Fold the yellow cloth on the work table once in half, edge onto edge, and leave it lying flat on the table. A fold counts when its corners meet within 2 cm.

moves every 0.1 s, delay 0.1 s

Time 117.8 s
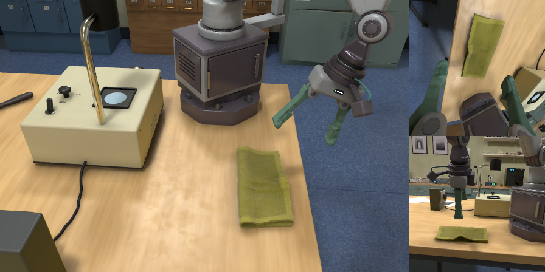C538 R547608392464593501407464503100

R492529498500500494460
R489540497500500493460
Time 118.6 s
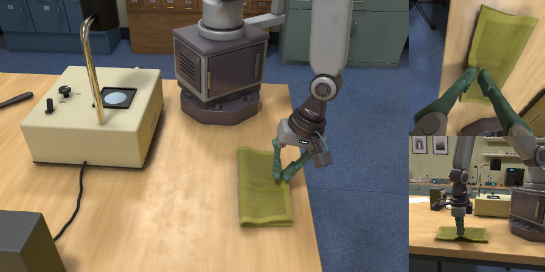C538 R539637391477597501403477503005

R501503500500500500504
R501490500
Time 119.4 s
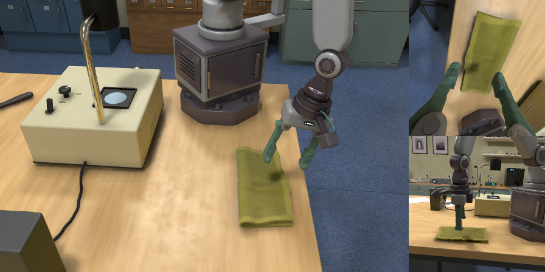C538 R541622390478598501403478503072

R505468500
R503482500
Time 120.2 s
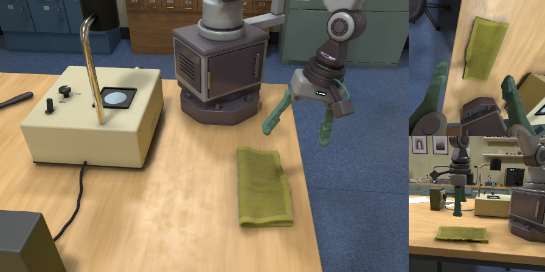C538 R543609390478598501403478503100

hold
hold
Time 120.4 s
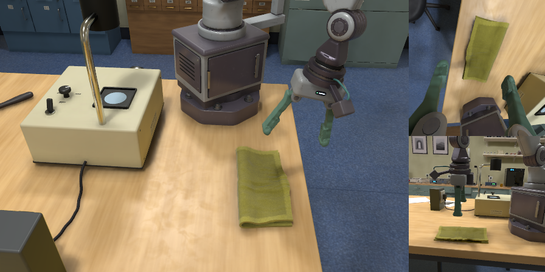C538 R543609390478598501403478503100

hold
hold
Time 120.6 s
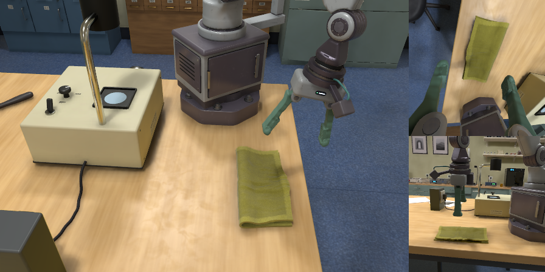C538 R543609390478598501403478503100

done
